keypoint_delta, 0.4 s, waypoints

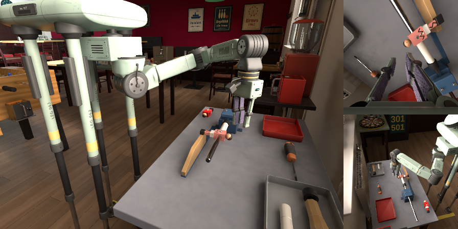R 245 269 623, 1 100 0, -46 0 89, 24. Base. Camera 1177, 0 36 93, 100 1 0

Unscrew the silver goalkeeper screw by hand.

R461498505461500497535500500 B500500500
